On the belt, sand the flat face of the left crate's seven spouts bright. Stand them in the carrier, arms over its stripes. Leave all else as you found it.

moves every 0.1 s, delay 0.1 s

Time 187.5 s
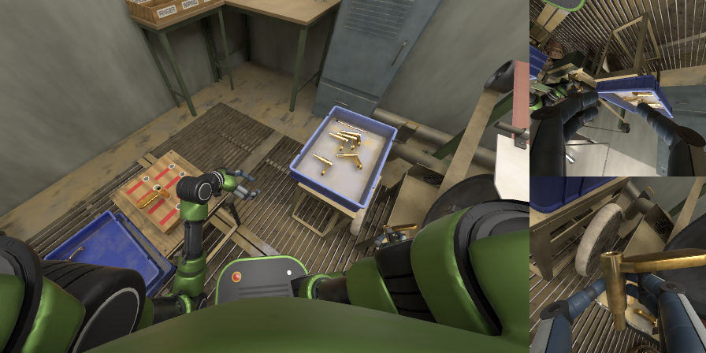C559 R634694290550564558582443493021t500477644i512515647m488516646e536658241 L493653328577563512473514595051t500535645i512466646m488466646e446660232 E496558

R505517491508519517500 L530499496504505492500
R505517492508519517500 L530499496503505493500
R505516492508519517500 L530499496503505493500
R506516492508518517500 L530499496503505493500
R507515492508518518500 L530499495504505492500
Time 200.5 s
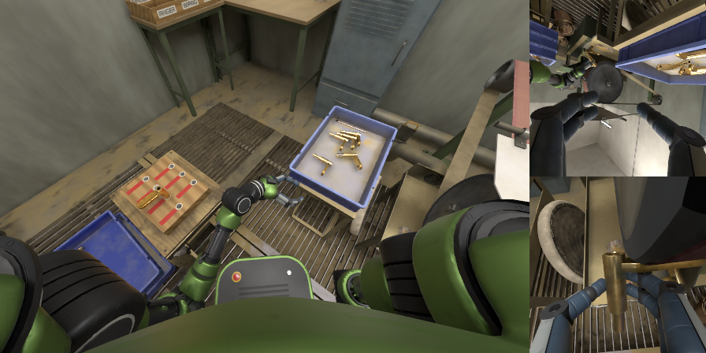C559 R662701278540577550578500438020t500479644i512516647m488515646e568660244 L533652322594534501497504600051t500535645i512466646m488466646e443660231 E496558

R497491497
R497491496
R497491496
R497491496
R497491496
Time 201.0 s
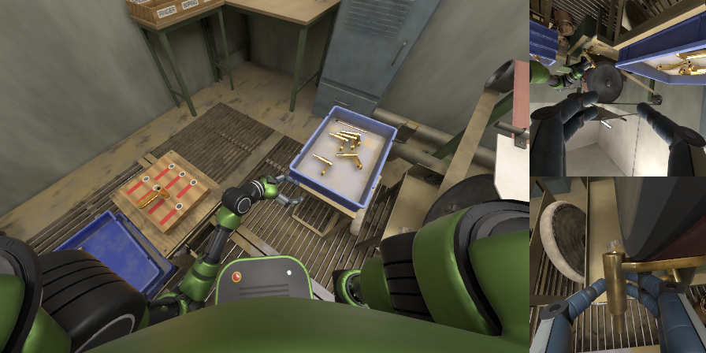C559 R661699277540577550578500438020t500479644i512516647m488515646e567660244 L533652322594534501497504600051t500535645i512466646m488466646e443660231 E496558

R498491497
hold
hold
hold
hold
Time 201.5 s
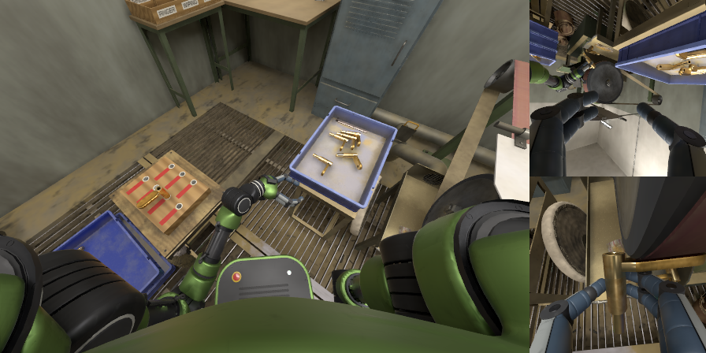C559 R661698276540577550578500438020t500479644i512516647m488515646e566660244 L533652322594534501497504600051t500535645i512466646m488466646e443660231 E496558

hold
hold
hold
hold
hold
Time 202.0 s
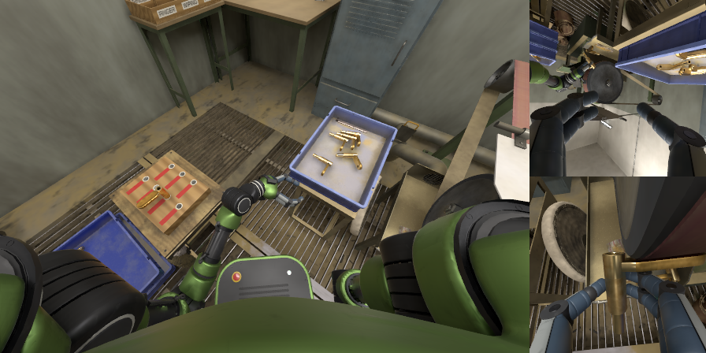C559 R661698276540577550578500438020t500479644i512516647m488515646e566660244 L533652322594534501497504600051t500535645i512466646m488466646e443660231 E496558

hold
R500497500
R500498500
R501500501
R501500501
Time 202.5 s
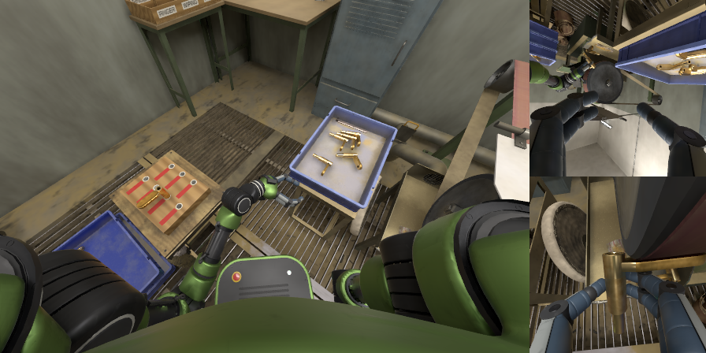C559 R661698276540577550578500438020t500479644i512516647m488515646e566660244 L533652322594534501497504600051t500535645i512466646m488466646e443660231 E496558

hold
hold
hold
hold
hold
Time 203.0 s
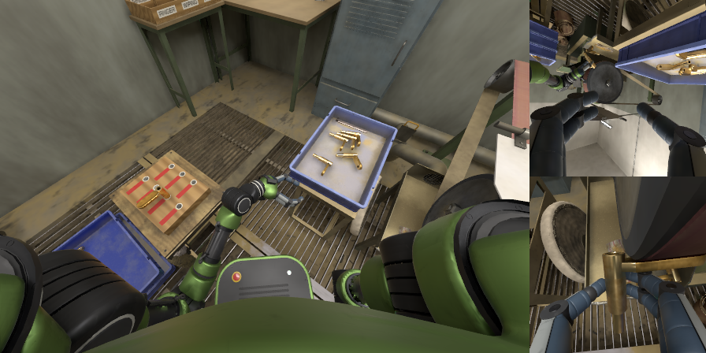C559 R661699276540577550578500438020t500479644i512516647m488515646e567660244 L533652322594534501497504600051t500535645i512466646m488466646e443660231 E496558

hold
hold
hold
hold
hold
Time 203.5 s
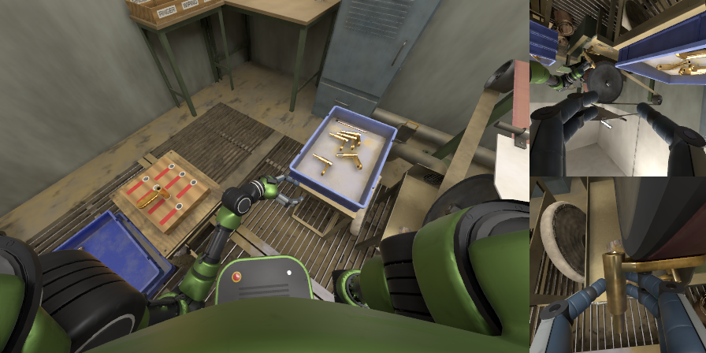C559 R661699276540577550578500438020t500479644i512516647m488515646e567660244 L533652322594534501497504600051t500535645i512466646m488466646e443660231 E496558

hold
Ri500468481m500478490
hold
hold
hold
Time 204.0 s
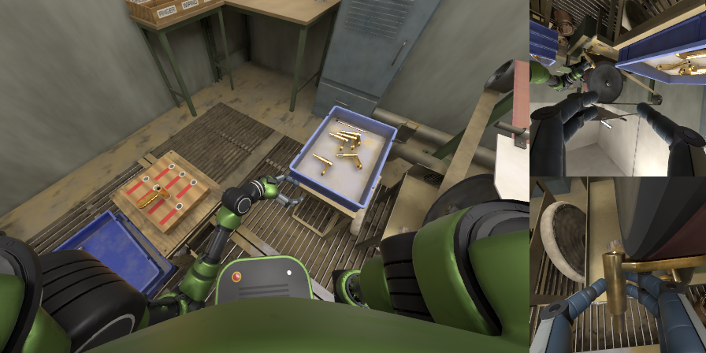C559 R661699276540577550578500438020t500479644i512516647m488515646e567660244 L533652322594534501497504600051t500535645i512466646m488466646e443660231 E496558

hold
hold
hold
hold
hold
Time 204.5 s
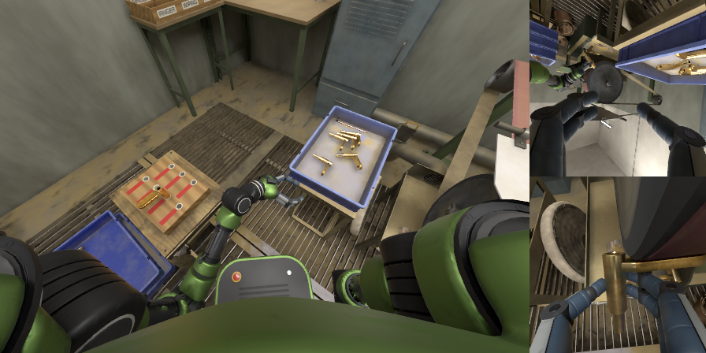C559 R661699276540577550578500438020t500479644i512516647m488515646e567660244 L533652322594534501497504600051t500535645i512466646m488466646e443660231 E496558

hold
hold
hold
hold
hold
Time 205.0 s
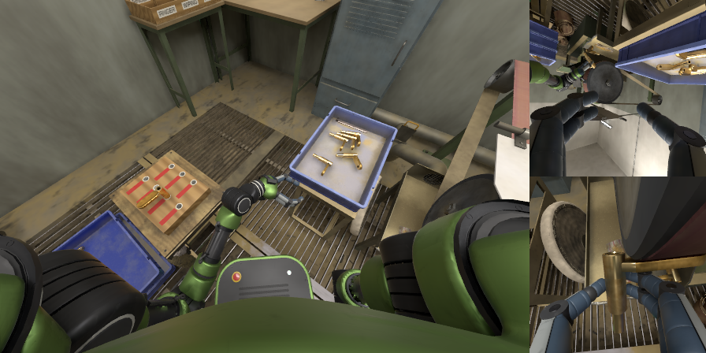C559 R661699276540577550578500438020t500479644i512516647m488515646e567660244 L533652322594534501497504600051t500535645i512466646m488466646e443660231 E496558

hold
hold
hold
hold
hold
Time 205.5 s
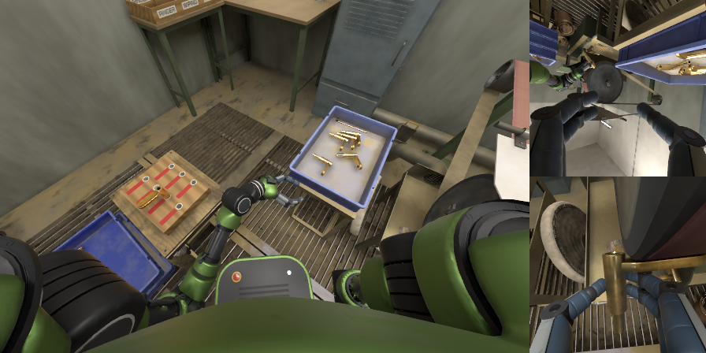C559 R661699276540577550578500438020t500479644i512516647m488515646e567660244 L533652322594534501497504600051t500535645i512466646m488466646e443660231 E496558

hold
hold
hold
hold
hold
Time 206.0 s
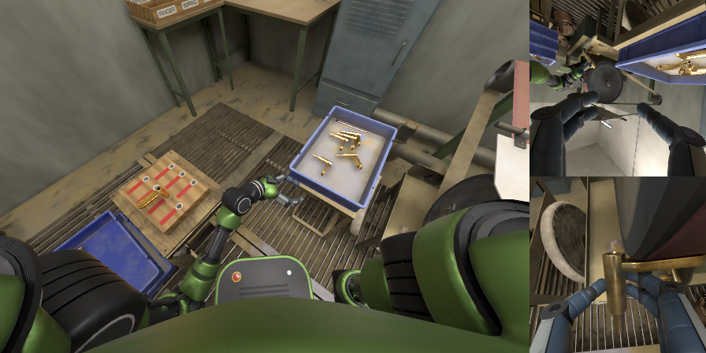C559 R661699276540577550578500438020t500479644i512516647m488515646e567660244 L533652322594534501497504600051t500535645i512466646m488466646e443660231 E496558

hold
hold
hold
hold
hold
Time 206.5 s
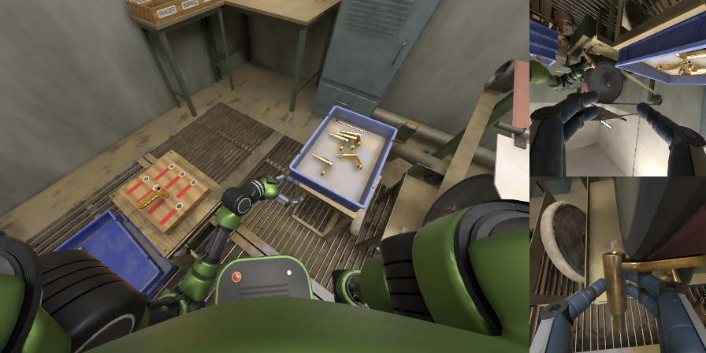C559 R661699276540577550578500438020t500479644i512516647m488515646e567660244 L533652322594534501497504600051t500535645i512466646m488466646e443660231 E496558

hold
hold
hold
hold
hold
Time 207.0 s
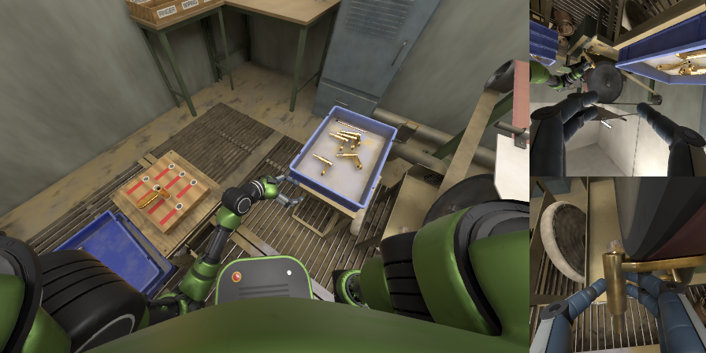C559 R661699276540577550578500438020t500479644i512516647m488515646e567660244 L533652322594534501497504600051t500535645i512466646m488466646e443660231 E496558

hold
hold
hold
Rt500527489i500467480
hold
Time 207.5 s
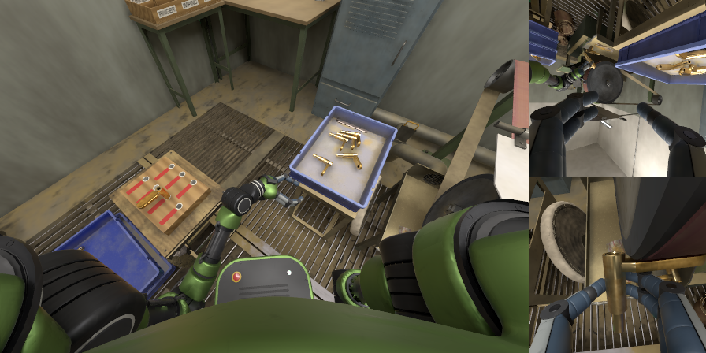C559 R661699276540577550578500438020t500479644i512516647m488515646e567660244 L533652322594534501497504600051t500535645i512466646m488466646e443660231 E496558

hold
hold
hold
hold
hold
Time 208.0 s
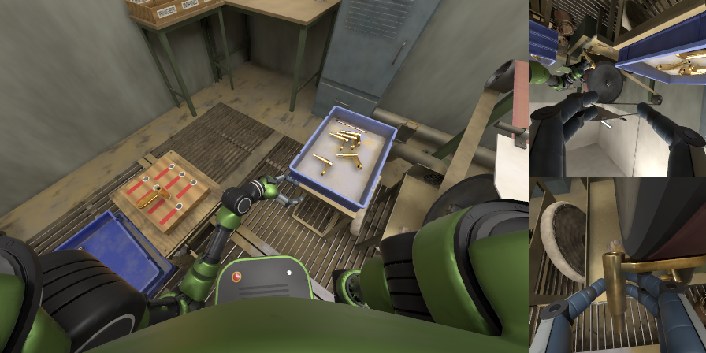C559 R661699276540577550578500438020t500478644i512515647m488515646e567660244 L533652322594534501497504600051t500535645i512466646m488466646e443660231 E496558

R500496500
hold
hold
hold
hold
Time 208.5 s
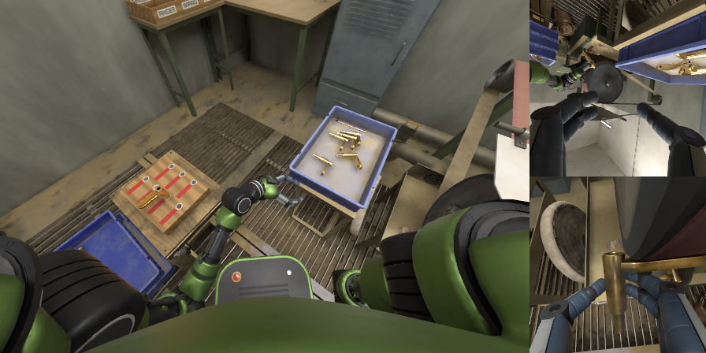C559 R661699276540577550578500438020t500478644i512515647m488515646e567660244 L533652322594534501497504600051t500535645i512466646m488466646e443660231 E496558

hold
hold
hold
hold
hold
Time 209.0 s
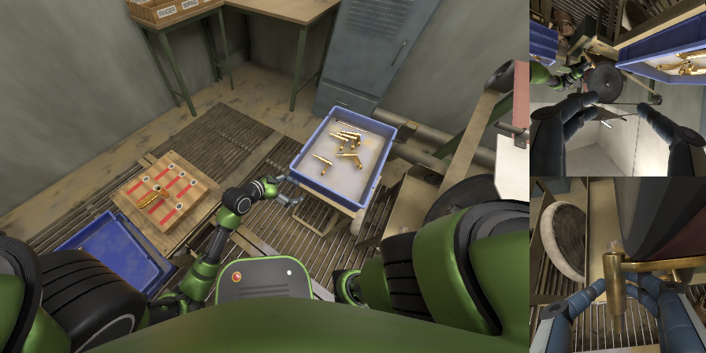C559 R661699276540577550578500438020t500478644i512515647m488515646e567660244 L533652322594534501497504600051t500535645i512466646m488466646e443660231 E496558

hold
hold
hold
hold
hold
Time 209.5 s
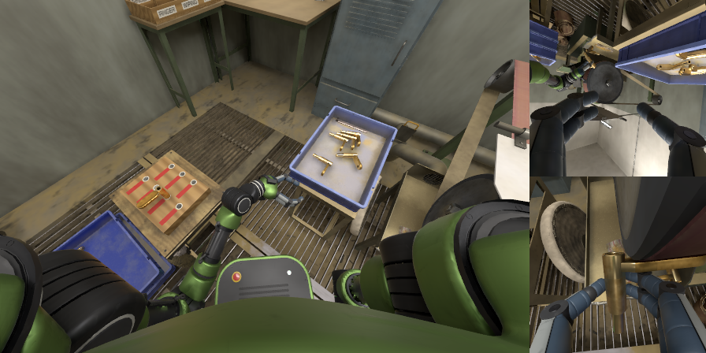C559 R661699276540577550578500438020t500478644i512515647m488515646e567660244 L533652322594534501497504600051t500535645i512466646m488466646e443660231 E496558

hold
hold
hold
hold
hold
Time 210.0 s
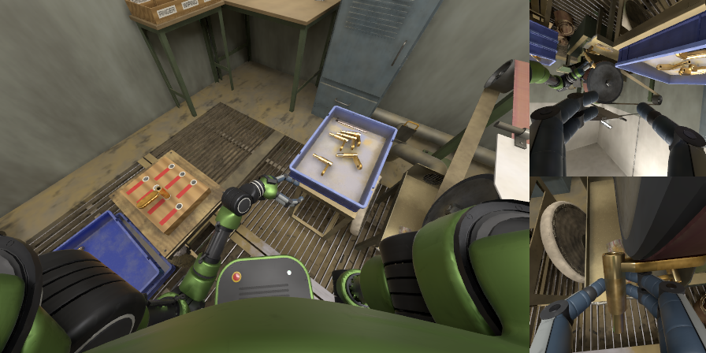C559 R661699276540577550578500438020t500478644i512515647m488515646e567660244 L533652322594534501497504600051t500535645i512466646m488466646e443660231 E496558

hold
R500498501
R501500502
R502502504
R503503504
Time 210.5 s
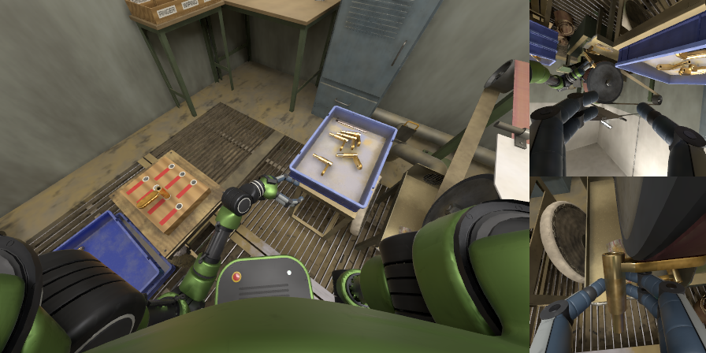C559 R661699277540577550578500438020t500478644i512515647m488515646e567660244 L533652322594534501497504600051t500535645i512466646m488466646e443660231 E496558

R504503505
R504503504
R503503505
R503503505
R503503505
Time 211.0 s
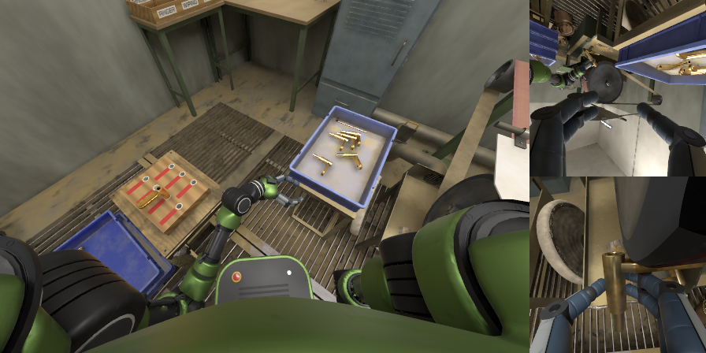C559 R662702279540577550578500438020t500478644i512515647m488515646e568660244 L533652322594534501497504600051t500535645i512466646m488466646e443660231 E496558

R503502504
R503502504
R503502504
hold
hold
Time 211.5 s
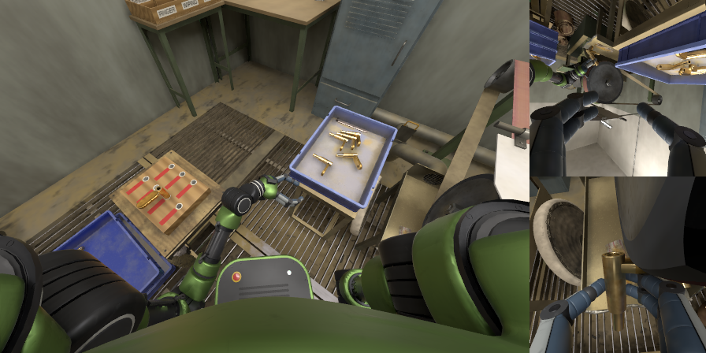C559 R664705280540577550578500438020t500478644i512515646m488515646e569660244 L533652322594534501497504600051t500535645i512466646m488466646e443660231 E496558

hold
hold
R500496500
hold
hold
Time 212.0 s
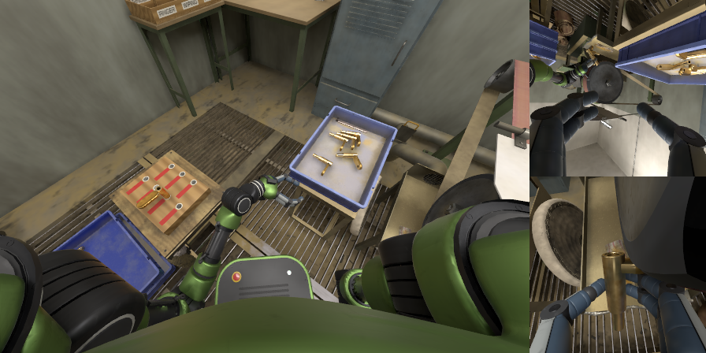C559 R664705281540577550578500438020t500478644i512515646m488515646e569660245 L533652322594534501497504600051t500535645i512466646m488466646e443660231 E496558

hold
hold
hold
R500497500
R500497501
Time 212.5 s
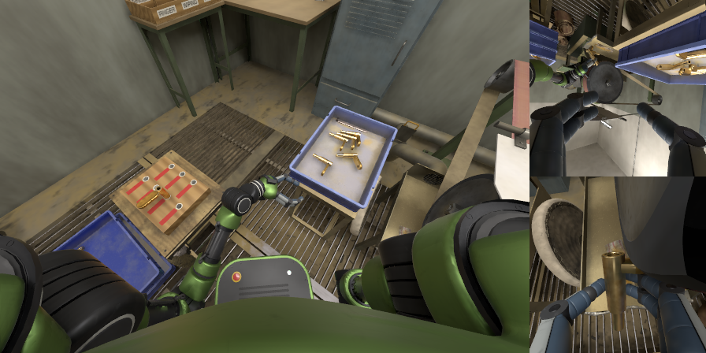C559 R664705281540577550578500438020t500478644i512515646m488515646e569660245 L533652322594534501497504600051t500535645i512466646m488466646e443660231 E496558

R501498501
R501498501
hold
R500497500
hold
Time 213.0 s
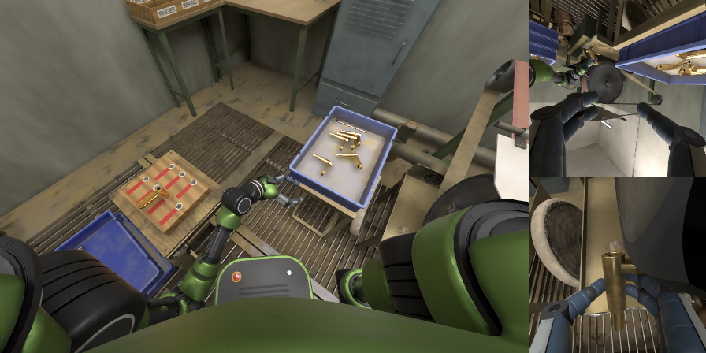C559 R664706281540577550578500438020t500478644i512515646m488515646e570660245 L533652322594534501497504600051t500535645i512466646m488466646e443660231 E496558

hold
hold
hold
hold
hold
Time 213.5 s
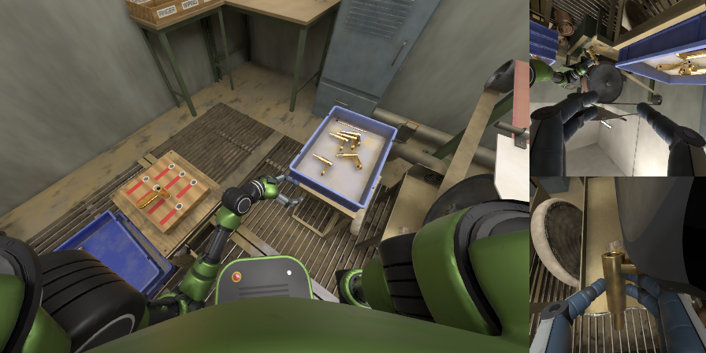C559 R664706281540577550578500438020t500478644i512515646m488515646e570660245 L533652322594534501497504600051t500535645i512466646m488466646e443660231 E496558

hold
hold
hold
hold
hold
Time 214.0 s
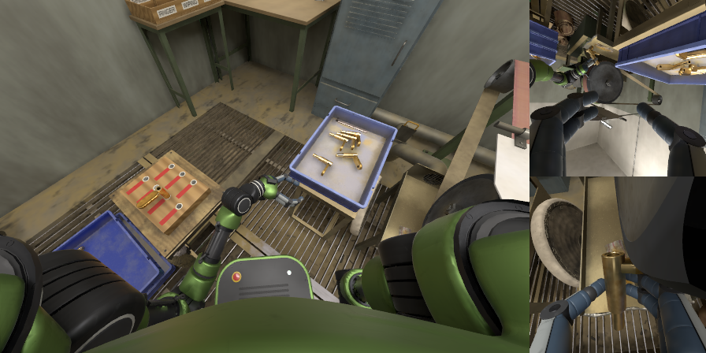C559 R664706281540577550578500438020t500478644i512515646m488515646e570660245 L533652322594534501497504600051t500535645i512466646m488466646e443660231 E496558

hold
hold
hold
hold
hold
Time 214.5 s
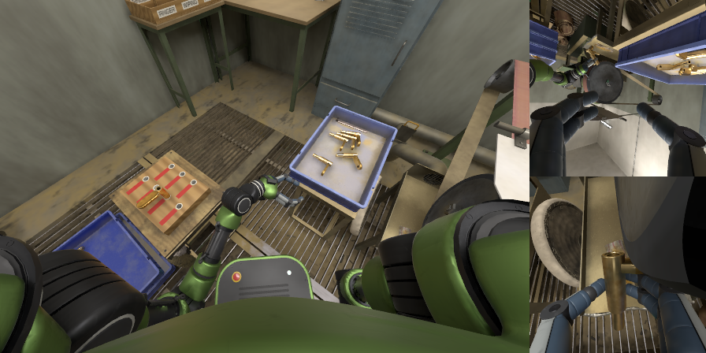C559 R664706281540577550578500438020t500478644i512515646m488515646e570660245 L533652322594534501497504600051t500535645i512466646m488466646e443660231 E496558

hold
hold
hold
hold
hold
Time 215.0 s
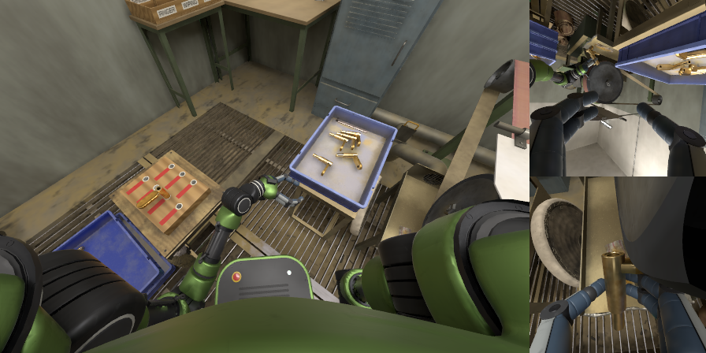C559 R664706281540577550578500438020t500478644i512515646m488515646e570660245 L533652322594534501497504600051t500535645i512466646m488466646e443660231 E496558

hold
hold
hold
hold
hold
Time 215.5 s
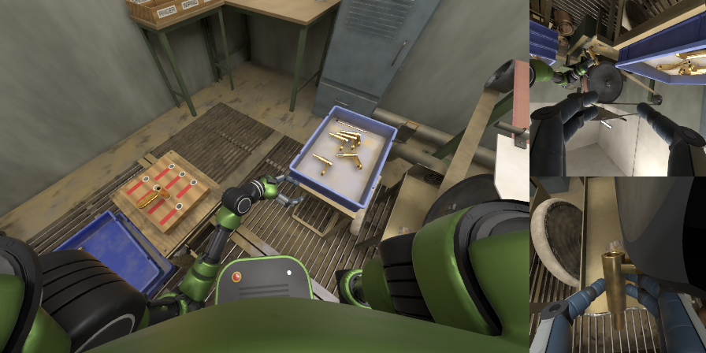C559 R664706281540577550578500438020t500478644i512515646m488515646e570660245 L533652322594534501497504600051t500535645i512466646m488466646e443660231 E496558

hold
hold
hold
hold
hold
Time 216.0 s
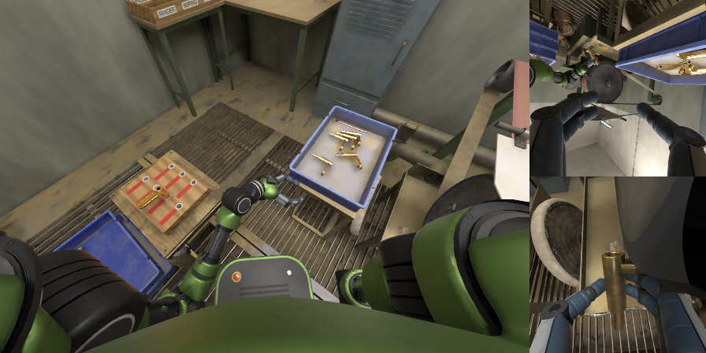C559 R664706281540577550578500438020t500478644i512515646m488515646e570660245 L533652322594534501497504600051t500535645i512466646m488466646e443660231 E496558

hold
hold
hold
hold
hold
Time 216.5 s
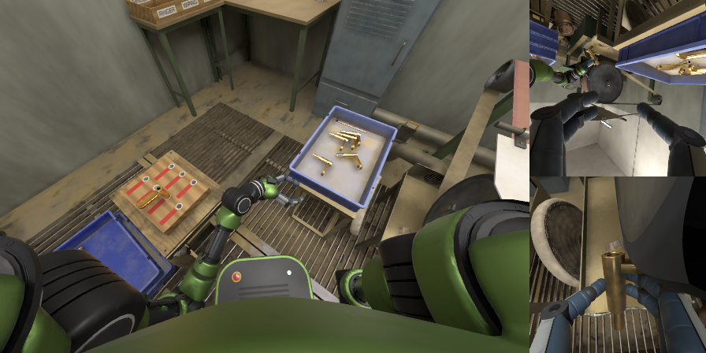C559 R664706281540577550578500438020t500478644i512515646m488515646e570660245 L533652322594534501497504600051t500535645i512466646m488466646e443660231 E496558

hold
hold
hold
hold
hold
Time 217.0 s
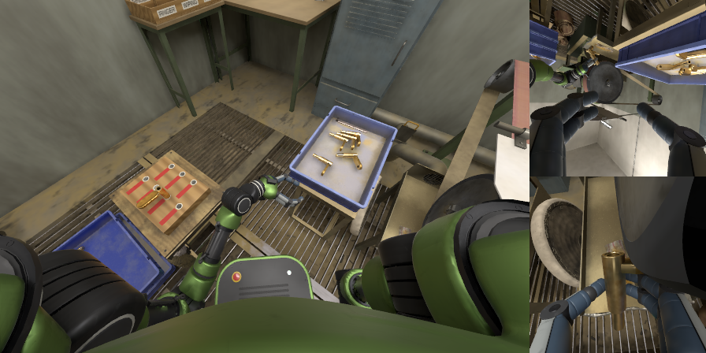C559 R664706281540577550578500438020t500478644i512515646m488515646e570660245 L533652322594534501497504600051t500535645i512466646m488466646e443660231 E496558

hold
hold
hold
hold
hold
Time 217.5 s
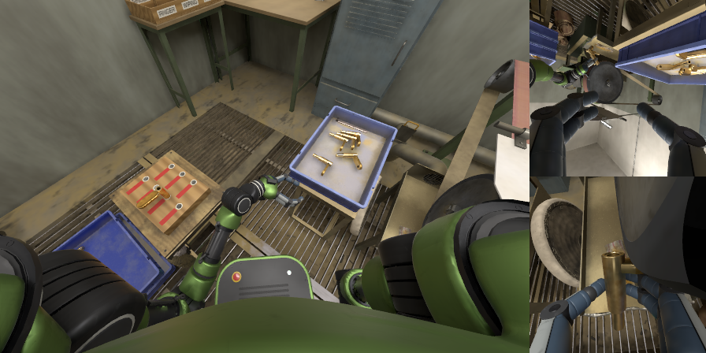C559 R664706281540577550578500438020t500478644i512515646m488515646e570660245 L533652322594534501497504600051t500535645i512466646m488466646e443660231 E496558

hold
hold
hold
hold
hold
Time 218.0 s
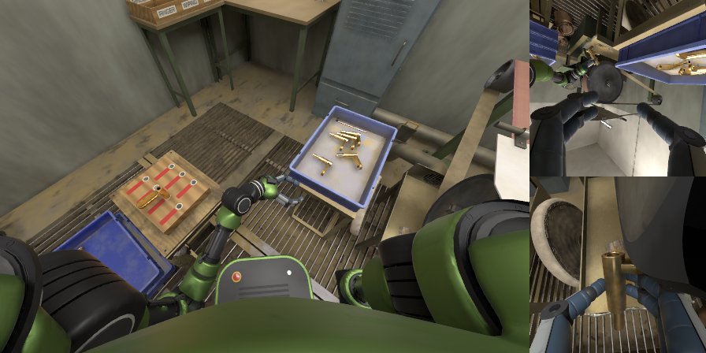C559 R664706281540577550578500438020t500478644i512515646m488515646e570660245 L533652322594534501497504600051t500535645i512466646m488466646e443660231 E496558

hold
hold
hold
hold
hold
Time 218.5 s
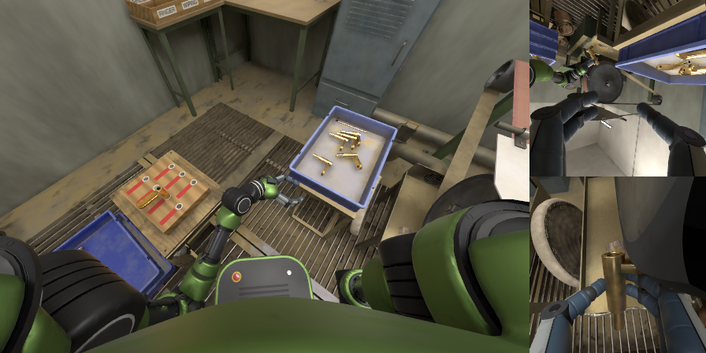C559 R664706281540577550578500438020t500478644i512515646m488515646e570660245 L533652322594534501497504600051t500535645i512466646m488466646e443660231 E496558

hold
hold
hold
hold
hold
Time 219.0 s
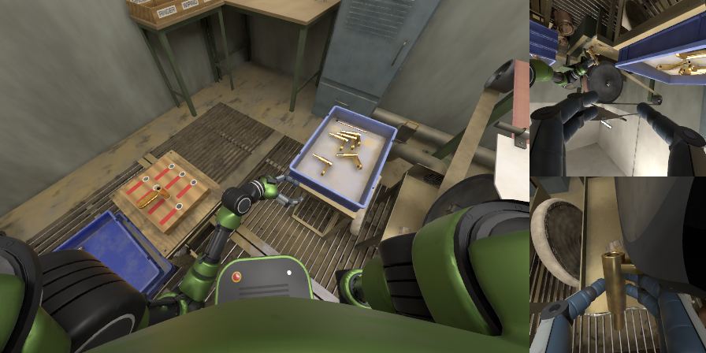C559 R664706281540577550578500438020t500478644i512515646m488515646e570660245 L533652322594534501497504600051t500535645i512466646m488466646e443660231 E496558

hold
hold
hold
hold
hold
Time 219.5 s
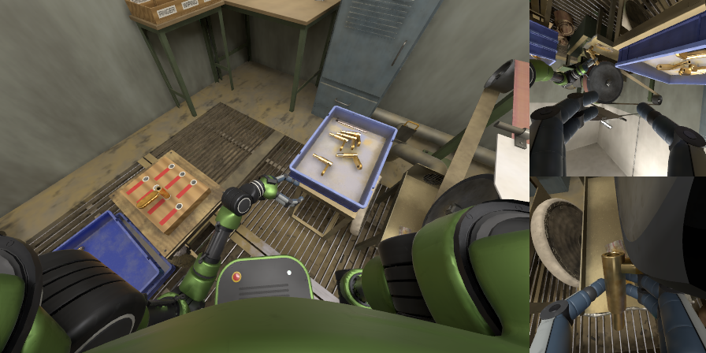C559 R664706281540577550578500438020t500478644i512515646m488515646e570660245 L533652322594534501497504600051t500535645i512466646m488466646e443660231 E496558

hold
hold
hold
hold
hold
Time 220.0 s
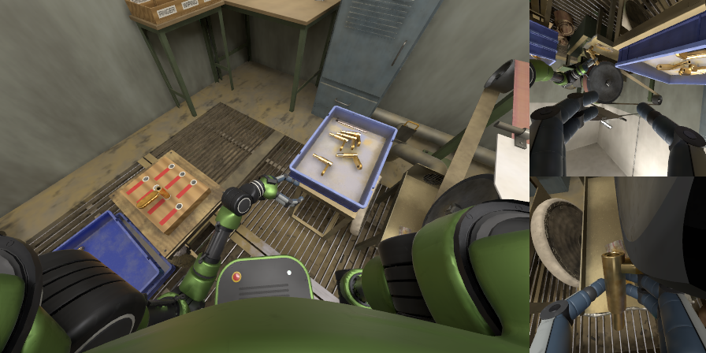C559 R664706281540577550578500438020t500478644i512515646m488515646e570660245 L533652322594534501497504600051t500535645i512466646m488466646e443660231 E496558

hold
hold
hold
hold
hold
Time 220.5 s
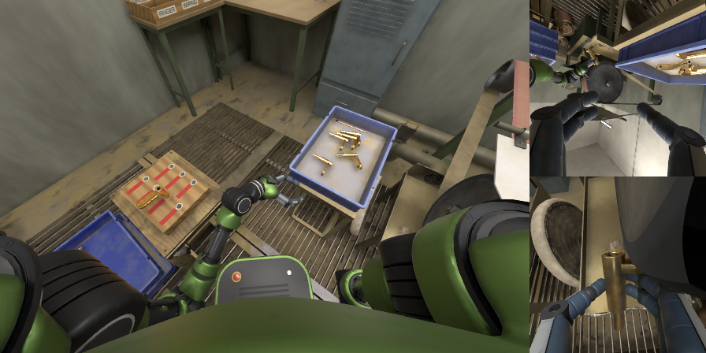C559 R664706281540577550578500438020t500478644i512515646m488515646e570660245 L533652322594534501497504600051t500535645i512466646m488466646e443660231 E496558

hold
hold
hold
hold
hold
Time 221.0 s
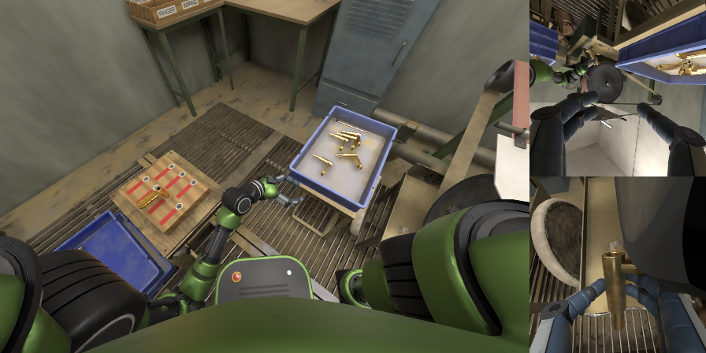C559 R664706281540577550578500438020t500478644i512515646m488515646e570660245 L533652322594534501497504600051t500535645i512466646m488466646e443660231 E496558

R498498498
R497500496
R496501496
hold
hold
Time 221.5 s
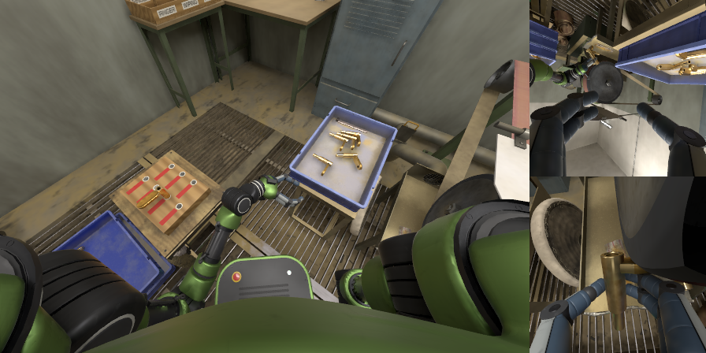C559 R664706280540576550578500438020t500478644i512514646m488515646e569660245 L533652322594534501497504600051t500535645i512466646m488466646e443660231 E496558

Rt500529488i500469482m500479491
hold
R499498499
hold
R495501498t500525490i500472484m500482492 L498499500501500501500
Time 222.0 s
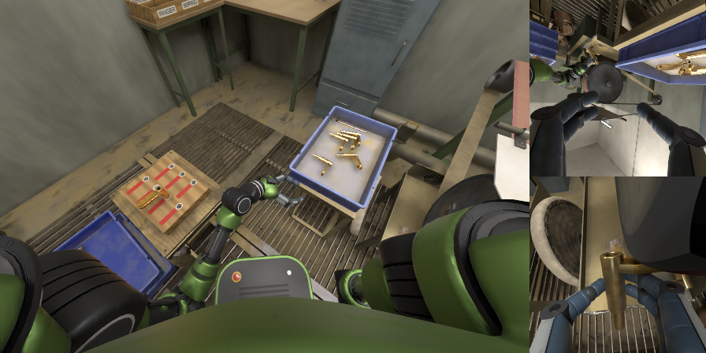C559 R664707280540577550578500438020t500478645i512514646m488515646e569660245 L533652322594534501497504600051t500535645i512466646m488466646e443660231 E496558

R485507495t500522492i500474486m500485494 L497499502502499502500
R470513497t500520493i500475487m500486495 L496500504504498505500
R455516507t500519494i500477488m500487495 L495500507506497507500
R447512517499499498500t500518494i500478488m500488495 L494501508508496509500
R450506521496496494500t500517495i500479489m500489496 L494501509509496510500
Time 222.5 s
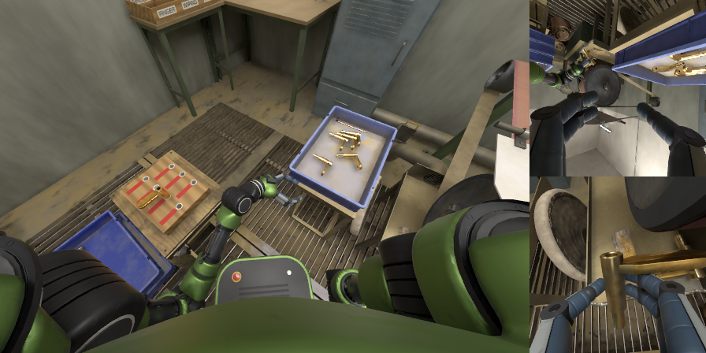C559 R655711281540577550578500438020t500477645i512514646m488515647e563660245 L532652323592539505495499600051t500535645i512466646m488466646e443660232 E496558

R460500519493492490500 L493501510509496510500
R474495513491488487500t500517495i500480490m500490496 L493501510509495510500
R485492507489485485500 L492501511508495511500
R491489503488484484500 L492501510508495511500
R494487502488483483500i500481491 L492500510508495511500
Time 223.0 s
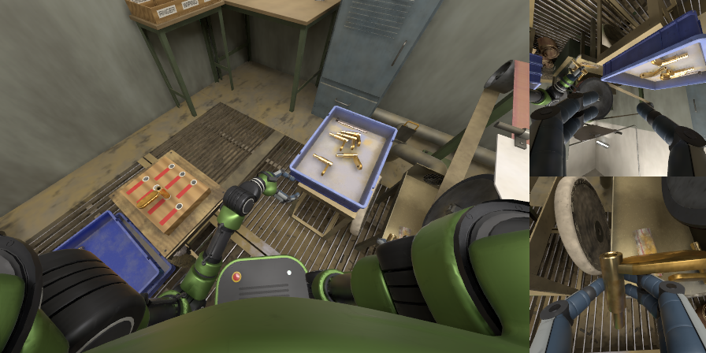C559 R643711287545576548584483449021t500476645i512514646m488514646e547660244 L530653328585550515490487599051t500535645i512466646m488466646e444660233 E496558

R496486502488482483500 L492501510509495510500
R497485502489482484500 L492500511509495510500
R498484503489482484500 L492501511509495510500
R498483503489482484500 L492500511509495511500
R498482504489481484500 L492500511509494511500
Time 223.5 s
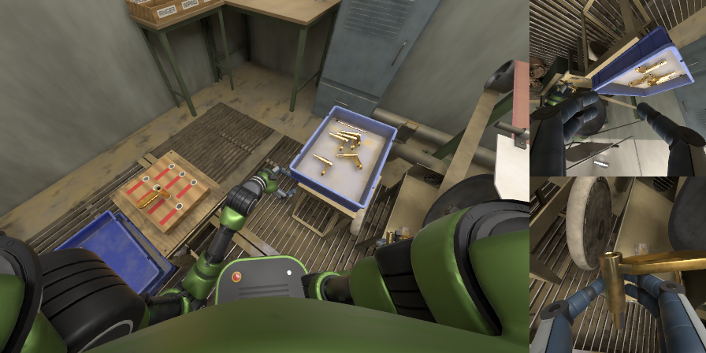C559 R642706288550573547587458474021t500476645i512514646m488514646e544660243 L527654332576559526487474596051t500535645i512466646m488466646e444661234 E496558

R498481505489481485500 L492500511508494511500
R498480506489481485500 L491500511508494510500
R497479507490481485500t500518494i500482492m500492497 L492500511508495510500
R497478508490480485500 L491500511509495510500
R496478509490480485500 L492500511509495511500
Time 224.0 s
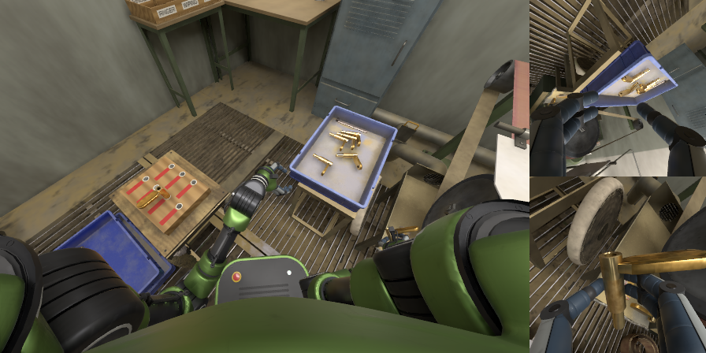C559 R641700290552570550579439503021t500476645i512514646m488514646e543660242 L523654337565566538484462591051t500535645i512466646m488466646e445661235 E496558

R496477510490480486500 L492500510509495511500
R495477511491480486500 L492500510509495511500
R495476513492479486500 L491500510508495510500
R494475515492478486500 L491500510508495510500
R493474516492478487500 L492499510508495511500
